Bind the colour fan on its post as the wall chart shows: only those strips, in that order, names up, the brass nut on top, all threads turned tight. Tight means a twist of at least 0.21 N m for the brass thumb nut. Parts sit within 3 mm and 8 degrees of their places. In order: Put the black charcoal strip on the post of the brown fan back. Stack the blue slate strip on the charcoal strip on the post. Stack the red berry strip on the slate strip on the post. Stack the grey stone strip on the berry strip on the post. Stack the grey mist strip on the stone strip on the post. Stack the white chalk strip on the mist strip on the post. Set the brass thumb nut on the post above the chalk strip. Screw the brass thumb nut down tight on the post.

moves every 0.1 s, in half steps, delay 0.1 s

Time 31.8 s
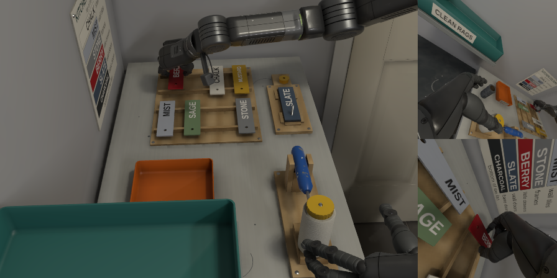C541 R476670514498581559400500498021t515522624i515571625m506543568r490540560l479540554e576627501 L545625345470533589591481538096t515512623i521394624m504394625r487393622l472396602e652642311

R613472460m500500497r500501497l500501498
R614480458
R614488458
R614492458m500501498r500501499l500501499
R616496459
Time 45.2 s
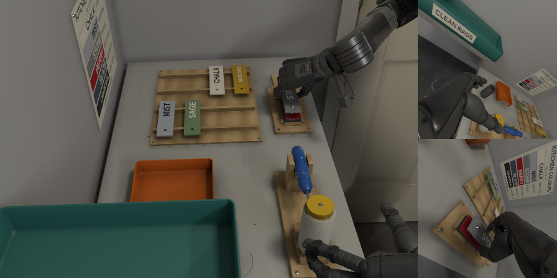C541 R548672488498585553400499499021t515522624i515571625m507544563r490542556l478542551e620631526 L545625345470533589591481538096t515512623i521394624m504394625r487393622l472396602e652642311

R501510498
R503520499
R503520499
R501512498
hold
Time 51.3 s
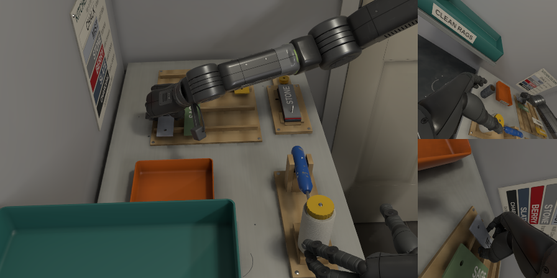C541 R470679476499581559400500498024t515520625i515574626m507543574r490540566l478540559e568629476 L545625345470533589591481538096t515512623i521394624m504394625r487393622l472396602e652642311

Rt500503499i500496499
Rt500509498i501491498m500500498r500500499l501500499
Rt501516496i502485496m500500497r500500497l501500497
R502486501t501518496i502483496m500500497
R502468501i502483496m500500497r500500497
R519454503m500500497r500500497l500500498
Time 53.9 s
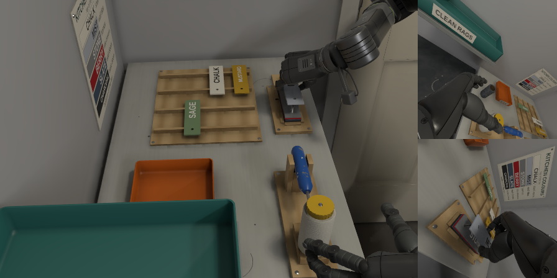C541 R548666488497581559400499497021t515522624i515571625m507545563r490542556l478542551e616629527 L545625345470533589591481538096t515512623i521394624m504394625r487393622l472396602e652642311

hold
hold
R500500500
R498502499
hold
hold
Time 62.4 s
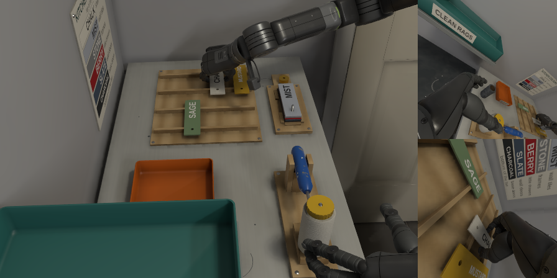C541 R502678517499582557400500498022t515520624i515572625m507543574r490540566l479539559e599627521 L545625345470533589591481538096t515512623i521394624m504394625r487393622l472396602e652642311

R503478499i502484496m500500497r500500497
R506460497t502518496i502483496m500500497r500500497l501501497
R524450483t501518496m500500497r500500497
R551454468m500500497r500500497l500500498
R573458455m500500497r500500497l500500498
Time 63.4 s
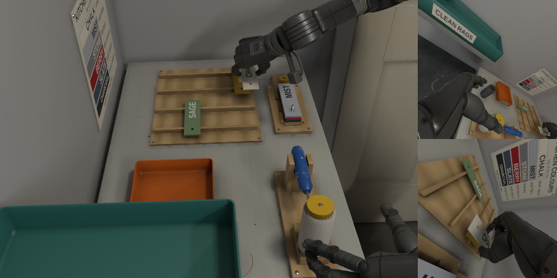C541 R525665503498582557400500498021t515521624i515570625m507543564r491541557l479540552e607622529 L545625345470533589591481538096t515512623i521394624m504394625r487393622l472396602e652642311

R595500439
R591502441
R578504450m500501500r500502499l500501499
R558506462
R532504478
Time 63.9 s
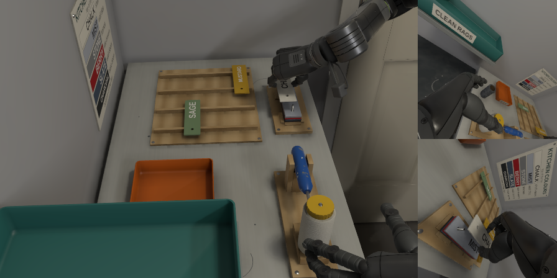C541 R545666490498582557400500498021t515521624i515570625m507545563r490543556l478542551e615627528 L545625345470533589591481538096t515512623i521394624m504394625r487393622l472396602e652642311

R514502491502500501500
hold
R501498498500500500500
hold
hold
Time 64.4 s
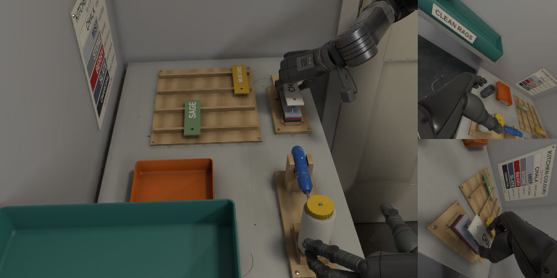C541 R548666488498582557400499498022t515521624i515570625m507545563r490543556l478542551e616628527 L545625346470533589591481538096t515512623i521394624m504394625r487393622l472396602e652642311

R501508498
R501516498500502500500
R501518498e501502498
R501512498
R503506499
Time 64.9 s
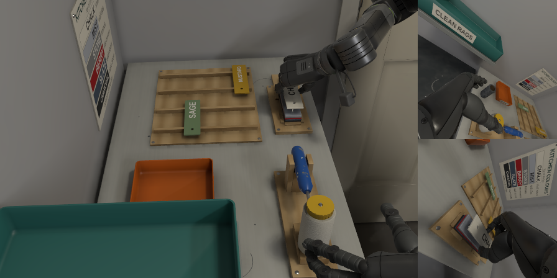C541 R548669488499582557400500499022t515521624i515570625m507545563r490543556l478542551e617629526 L545625345470533589591481538096t515512623i521394624m504394625r487393622l472396602e652642311

R504502500
R504500502
R498500504t503518496
R495500502
R492500498
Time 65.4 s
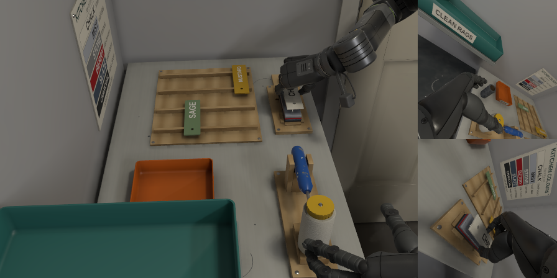C541 R548670488499582557400500499022t516521624i515570625m507545563r490543556l478542551e617629527 L545625345470533589591481538096t515512623i521394624m504394625r487393622l472396602e652642311

R497498494
R500500491
R505498494
R508500497
R505504498
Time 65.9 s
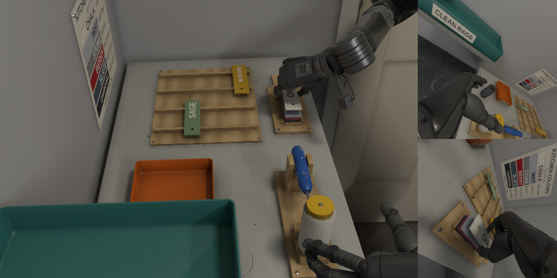C541 R548670487499582557400500499022t516521624i515571625m507545563r490543556l478542551e616630526 L545625346470533589591481538096t515512623i521394624m504394625r487393622l472396602e652642311

R500508500t501517497
R498506499
hold
hold
hold
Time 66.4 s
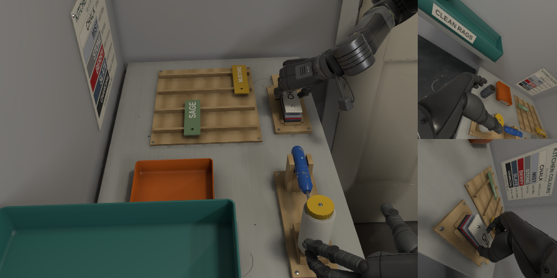C541 R548672488499582557400500499022t516521625i515571625m507545563r490543556l478542551e617630526 L545625345470533589591481538096t515512623i521394624m504394625r487393622l472396602e652642311

R501506498
R501512498
R501510498
R501504498
hold
Rt500517496
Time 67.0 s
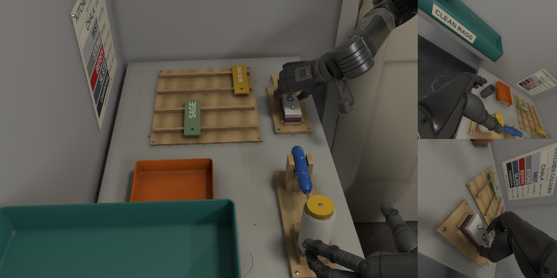C541 R548673488499582557400499499022t516521625i515571625m507545563r490543556l478542551e618630526 L545625345470533589591481538096t515512623i521394624m504394625r487393622l472396602e652642311

hold
Rt500509498i501491498
Rt501500500i500499500
Rt501499500i500501500
Rt501498500i500501500
Rt500498500i500502500
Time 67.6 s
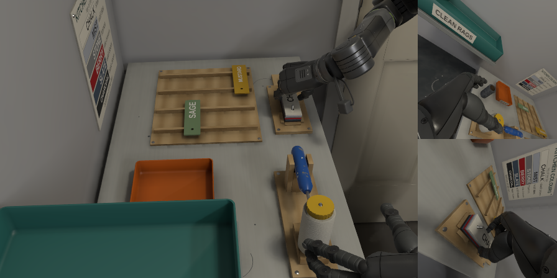C541 R548674487499582557400499499024t516520625i515572626m507545563r490543556l478542551e618630526 L545625345470533589591481538096t515512623i521394624m504394625r487393622l472396602e652642311

Rt500497500i500502500
Rt500496500i501506500m500499504r500498504l500498503
Ri500504500m500500506r500499503l500499503
Rt499498500m500500506r500498507l501498506
Rm500500506r500500504l501499503
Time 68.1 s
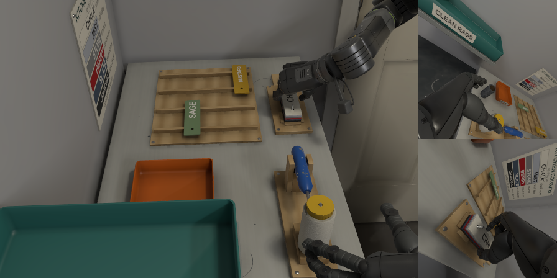C541 R548674488499582557400500499030t516516624i515578626m507544566r490542558l478541553e618630526 L545625345470533589591481538096t515512623i521394624m504394625r487393622l472396602e652642311

R501488498m499499505r500500504l500500502
R501470498r500500502l500500502
R501462512493500501500m500499502r500500502
R500468530482498500500
R503480547476498499500r500499501l500500501
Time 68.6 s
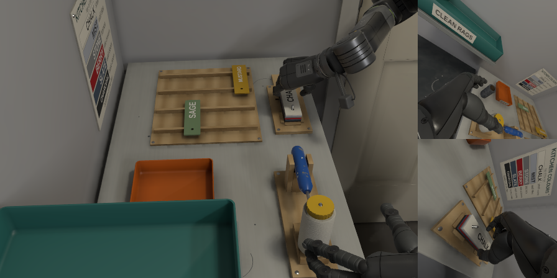C541 R548670488499583556400499499031t515515624i515578625m506544573r490541564l478540557e617629527 L545625345470533589591481538096t515512623i521394624m504394625r487393622l472396602e652642311

R503484551471500499500r500499501l500500501
R503484551471500499500r500499501
R500482552470500500500
R500484543477500501500r500500501e560478511
Rl501499501e531488505
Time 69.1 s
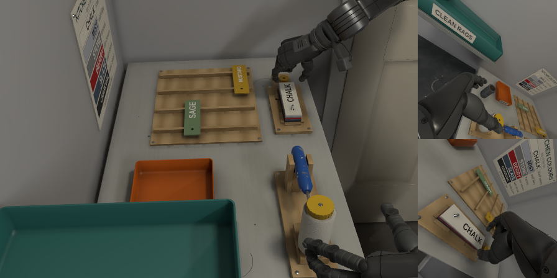C541 R549666499499594535400500498031t515515624i515578625m506543574r490540565l478540559e632617536 L545625346470533589591481538096t515512623i521394624m504394625r487393622l472396602e652642311

R499494506
hold
hold
hold
hold
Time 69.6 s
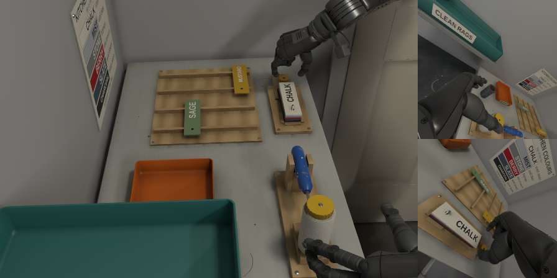C541 R548665502499595530400499498031t515515624i515578625m506543574r490540566l479539560e636615537 L545625346470533589591481538096t515512623i521394624m504394625r487393622l472396602e652642311

Ri500502500m500500501
Rt500494501i502509501m499501512
Rt500484501i504516501m498510532
Rt500477499i507523499m499539546
Rt500480497i506515498m501559537
R501498498i505511497m502545518
Ri503505499m501525502
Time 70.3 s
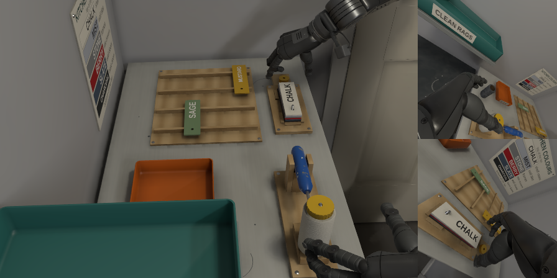C541 R548665502499595530400499498081t515493624i521601625m505577622r490540566l479539560e636615537 L545625346470533589591481538096t515512623i521394624m504394625r487393622l472396602e652642311

Rm500511500
hold
Rt500503501i500496501m500498500
R501500512492500498500t500513502i500490501m500489500
R500504534479500498500t500518502i500488501m500489500e546504494
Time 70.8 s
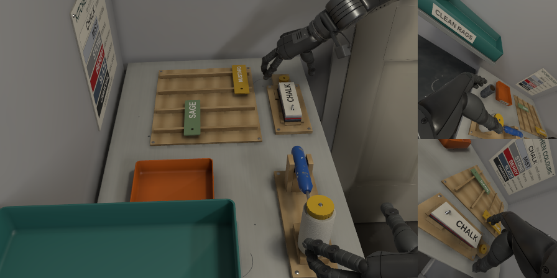C541 R549665502499595530400499498096t515489623i524605625m506605626r490540566l479539560e636615537 L545625346470533589591481538096t515512623i521394624m504394625r487393622l472396602e652642311

R502506553471500499500i500491500m500488500e564514486
R504506558469500500500t500511500i500491499m500488500e560522479
R503506555470500500500t500512500i500490500m500488500e547524479
R502506548473500500500t500511500i500490500m500488500e532524481
R500502531482500500500t500504500i500489500m500495500e517522484
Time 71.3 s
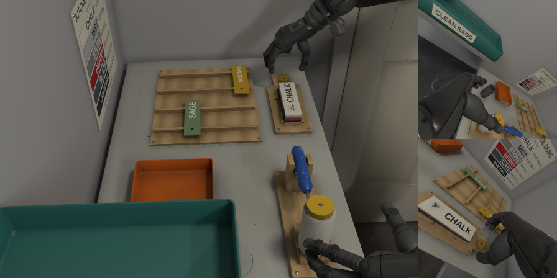C541 R549667513500600509400500498061t515510625i524587625m506585625r490540566l479539560e648618533 L545625346470533589591481538096t515512623i521394624m504394625r487393622l472396602e652642311

R498500512491500500500t500502500i500496500m500495500e506512492
Rt500502500i500495500
Rt501503499i500499499m500497499r500500499
Rt500499500i500499500m500499500r500499500
Rt500500499i500499500r499500500
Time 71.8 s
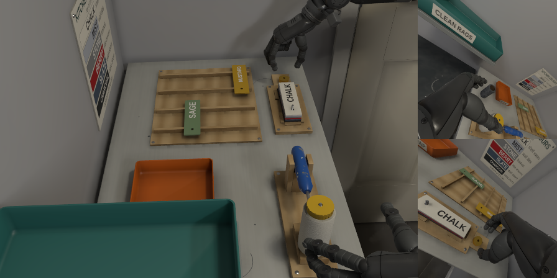C541 R549668517500600500400500498044t515518624i524577625m506576625r490540566l479539560e650621532 L545625346470533589591481538096t515512623i521394624m504394625r487393622l472396602e652642311

R501498498t500500501r500500501
R499498497t500501500
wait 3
R499518497r500500499
R500536496
R500544496
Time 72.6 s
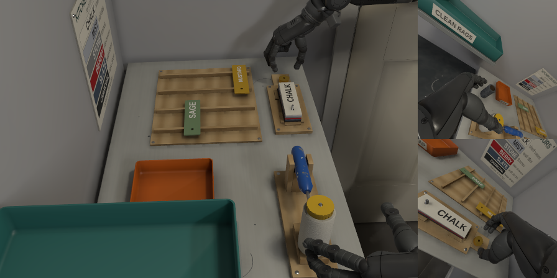C541 R549670517500600500400500498044t515518624i524576625m506576625r490540566l479539560e650621531 L545625346470533589591481538096t515512623i521394624m504394625r487393622l472396602e652642311

R499536497
R498526499
R499518497
hold
R501502498
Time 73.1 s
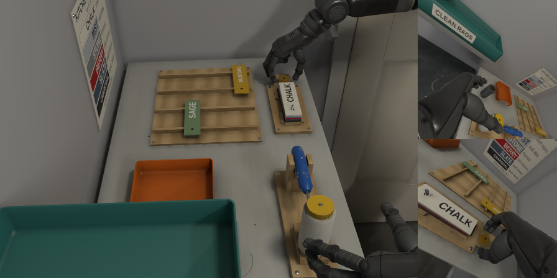C541 R549678517500600500400500498043t515518624i524576625m506576625r490540566l479539560e650624530 L545625346470533589591481538096t515512623i521394624m504394625r487393622l472396602e652642311

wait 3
Rt500503500i500497500m500497500
Rt500508500i500491500m500491500
Rt500512500i500488500m500488500
Rt500511500i500489500m500489500
Rt500504499i500498499m500498499
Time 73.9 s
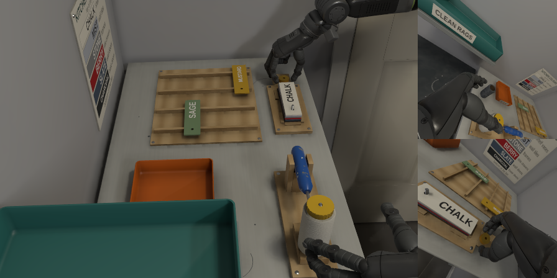C541 R549678517500600500400500498029t515524624i524568626m506568626r490540566l479539560e650624529 L545625346470533589591481538096t515512623i521394624m504394625r487393622l472396602e652642311

Rt501508498i499497499m500497498r500500498l500501498
Rt501514496i499494498m500494497r500500497l501500497
Rt501514496i499493498m500493497l501500497
R499492497t501515496i499491498m500491497r500500497l501500497
R499466497r500500497
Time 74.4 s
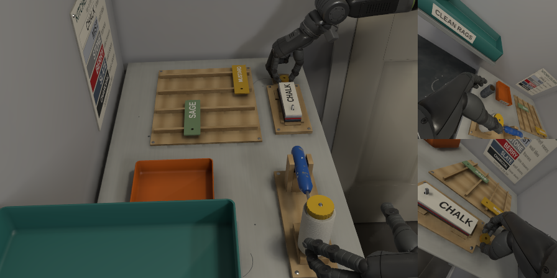C541 R549678517500600500400500498020t515530624i524564625m506565625r490540563l479539557e650624529 L545625346470533589591481538096t515512623i521394624m504394625r487393622l472396602e652642311

R501438494500492500500l500500498
R499432475500458500500r500500497l500500498
R499442454500418500500l500500498e471438539
R498462438500396500500e454482519
R497476427500388500500r499501498l500501498e436510505
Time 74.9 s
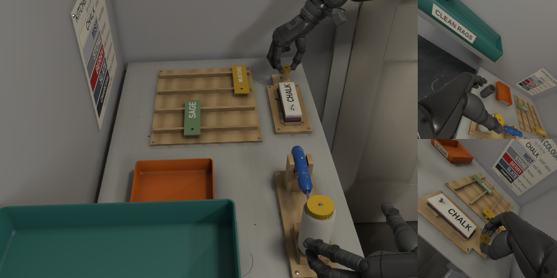C541 R549667513500600500404500473019t515529624i524563625m506564625r491540559l479539554e648616535 L545625346470533589591481538096t515512623i521394624m504394625r487393622l472396602e652642311

R498488420498386499500e419504508
R498492420498384499500
R498496420498386499500i499493498r500501499l500501499
R498498422500390500500
R499496432500404500500
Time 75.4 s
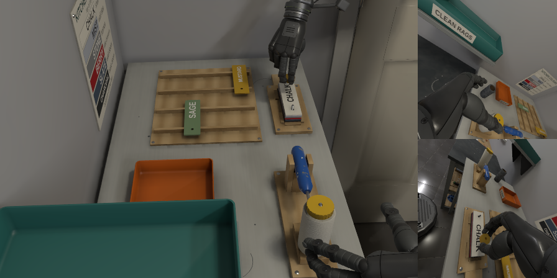C541 R549664495500600500466500406019t515529624i524563625m506564625r490541557l479541552e628614537 L545625346470534589591481538096t515512623i521394624m504394625r487393622l472396602e652642311

R500496444500420500500r500501499l500501500
R501498451498430499500
R501498458500436500500
R501498462500440500500e439516471
R501498462500446500500e455552461
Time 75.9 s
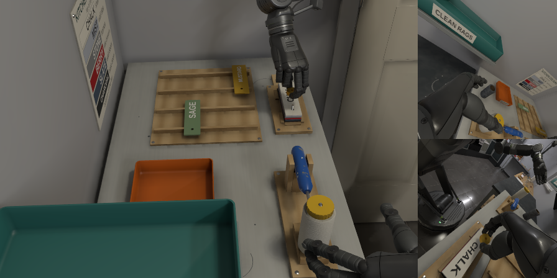C541 R548664481500600500534500406019t515529624i524563625m506564625r490542556l478542551e603603536 L545625345470534589591481538096t515512623i521394624m504394625r487393622l472396602e652642311

R500498470498464499500
hold
R502498496500496500500
hold
hold
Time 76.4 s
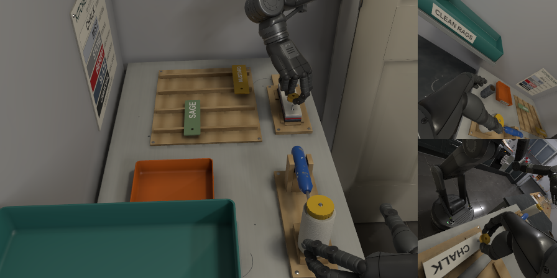C541 R548664476500600500558500418019t515529624i524563625m506564625r490542556l478542551e597610530 L545625345470533589591481538096t515512623i521394624m504394625r487393622l472396602e652642311

R503506499
R503514499
R503518499
R501512498
R501510498
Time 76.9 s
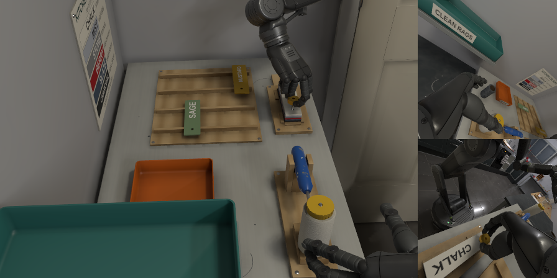C541 R548666476500600500558500418019t515529624i524563625m506564625r490542556l478542551e597611530 L545625346470533589591481538096t515512623i521394624m504394625r487393622l472396602e652642311

R501508498
R503506499
hold
hold
hold
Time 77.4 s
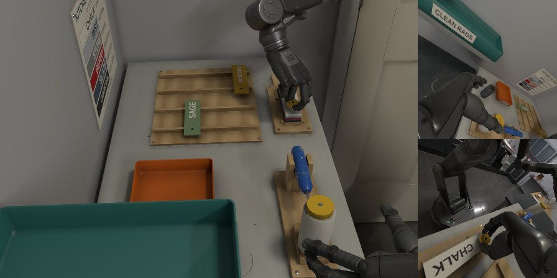C541 R548668476500600500558500418019t515529624i524563625m506564625r490542556l478542551e597612530 L545625346470533589591481538096t515512623i521394624m504394625r487393622l472396602e652642311

hold
hold
R503496499
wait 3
R503502499
R503504499500506500500
R503504499500532500500
R503500499500562500500e537452537
R504498497500580500500e556460540
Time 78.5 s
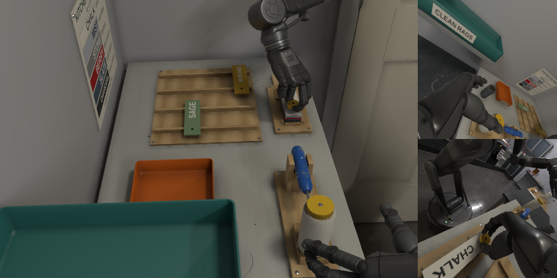C541 R548669476500600500547500412019t515530624i524563625m506565625r490542556l478542551e599612531 L545625345470533589591481538096t515512623i521394624m504394625r487393622l472396602e652642311

R502498496500590500500e578506527
R502500496499596502500
R503500499501604503500t503516495m500493498r500501499
R503498499502610501500e600544498
R503498499500614500500e609594464
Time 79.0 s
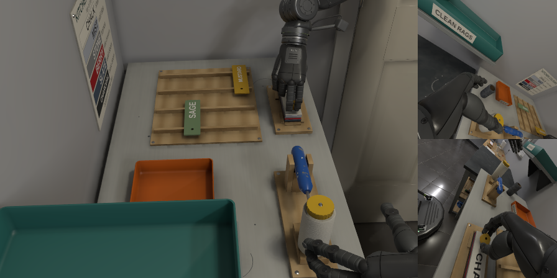C541 R549669476500600500469500405019t514530624i524563625m506565625r490543556l478542551e617611537 L545625346470533589591481538096t515512623i521394624m504394625r487393622l472396602e652643311

R501500498500616500500e597618438
R502500496500620500500
R502500496500622500500e550606413
R502500496500624500500t503514496m499491497
R500500496500624500500
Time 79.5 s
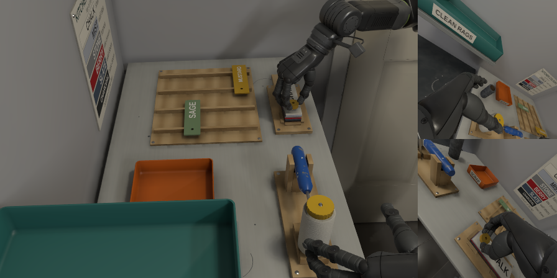C541 R549669476500600500404500473019t515530624i524564625m507565626r490543556l478542551e638634524 L545625345470533589591481538096t515512623i521394624m504394625r487393622l472396602e652642311

R500500496501626498500
R500500496501626498500
R500498496501604498500
R501498494501560498500
hold
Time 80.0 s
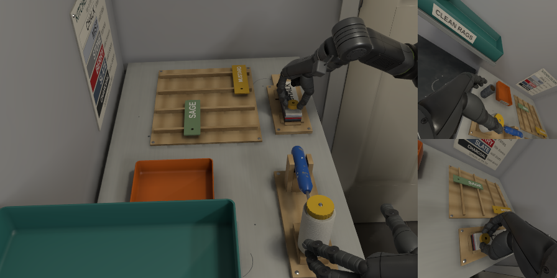C541 R549669476499600499423500564019t516530624i524564625m506565625r490543556l478542551e632656494 L545625345470533589591481538096t515512623i521394624m504394625r487393622l472396602e652642311

hold
hold
R502498501500494500500t501512497i499493498m500493498
R500498500500488500500t500505499i499497499m500497499
R502498501500474500500t500499500i500501500m500501500
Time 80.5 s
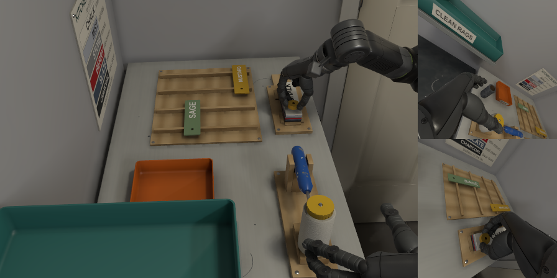C541 R549669476500600500424500565019t516530624i524564625m506565626r490543556l478542551e630657492 L545625345470533589591481538096t515512623i521394624m504394625r487393622l472396602e652642311

R503496499501456498500m500502500
R502494501500424500500t500499500i500502500m500502500
R500494500500396500500t499498500i500502500m500502500e539430617
R502494501500380500500t499495500i500505500m500505500r500500501l500500501
R502496501500376500500t499495500i500506500r500498504l501498503
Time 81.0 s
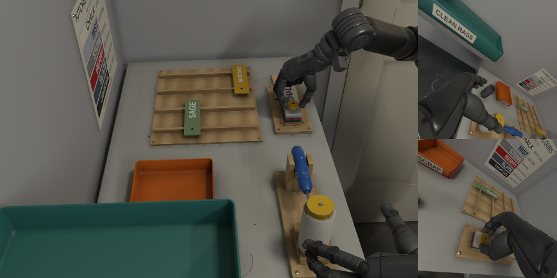C541 R549669476500600501401500514025t516527624i524568626m506568626r490543556l478542551e636650506 L545625345470533589591481538096t515512623i521394624m504394625r487393622l472396602e652642311

R500498500497376501500i499504500r500497505l501497504e489388612
R497498501497376501500i499501500r500498506l500499504e463390593
R497496501497378501500t500499500l500500503e439404570
R496496500497376501500l500500503
R496496498498376499500r500500502e402440524
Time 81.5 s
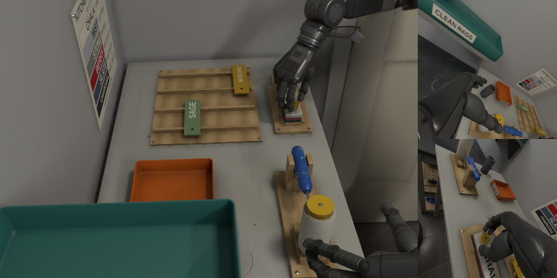C541 R549669476500600501438501421034t515523624i523572626m506572626r490540563l478540556e631624532 L545625346470533589591481538096t515512623i521394624m504394625r487393622l472396602e652642311

R496496498498378499500r500500502
R498496499500382500500r500500502l501500502
R497498501499390502500r500500502
R500500500499404502500
R500500500498422499500
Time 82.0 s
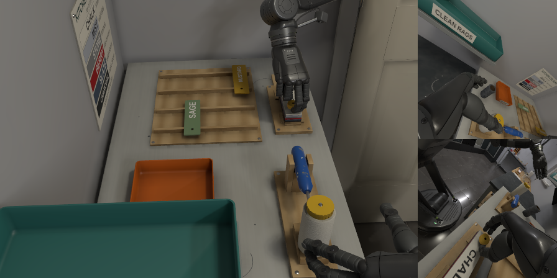C541 R548669476500600500531500405034t515523624i523572626m506572626r490540566l479539559e607612534 L545625346470534589591481538096t515512623i521394624m504394625r487393622l472396602e652642311

R501500498500450500500
R501498498500476500500
hold
hold
hold
R501498498t500503500i500495499m500495499
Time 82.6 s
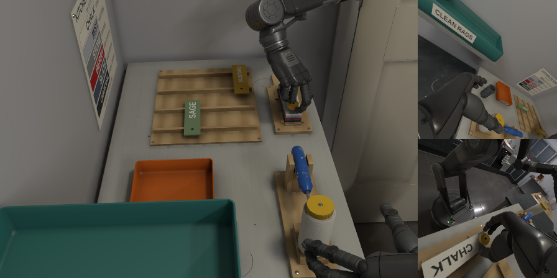C541 R548669476500600500558500419034t515523624i523572626m506572626r490540566l479539560e598614529 L545625346470533589591481538096t515512623i521394624m504394625r487393622l472396602e652642311

Rt500504500i500494499m500494499
Rt500504500i500495500m500494500
Rt500504500i500496500m500495500
Rt500503500i500499500m500498500
Rt500503500i500502500m500501500
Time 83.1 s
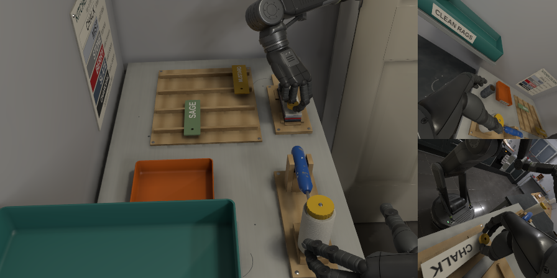C541 R548669476500600500558500419023t515527624i524566625m506565626r490540566l479539560e598614529 L545625345470533589591481538096t515512623i521394624m504394625r487393622l472396602e652642311

Rt500503499i500498500m500498499
Rt500509498i499494499m500494498r500500498l500500498
Rt501515496i499491498m500491497r500500497
Rt501515496l501500497
R503498499500512500500t501516495i499492498m500491497r500500497
R503498499500546500500i499492498r500500497l501500498
R503498499500582500500r500500497l500500498e561476538
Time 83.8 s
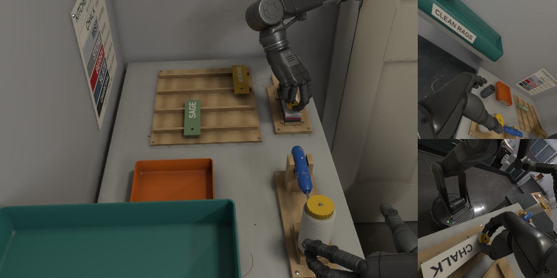C541 R548669476500600500556500417020t515529624i524564625m506564625r490540563l479540557e598614529 L545625345470533589591481538096t515512623i521394624m504394625r487393622l472396602e652642311

R503498499500602500500r500500497l500500498
R504498500500610500500e596508527
R505500498502614501500t503516496r500501497l500501498
R505500498500618500500e610550496
R504500497500620500500e604572473
